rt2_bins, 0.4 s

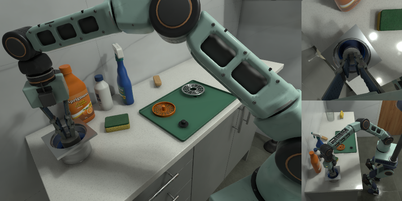R 434 463 101, -1 0 -100, 0 -100 0, 14. Base. Camera -78 347 474, 79 -28 -55, -38 -92 -9

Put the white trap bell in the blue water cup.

0 128 128 103 128 128 128 255 128 128 128
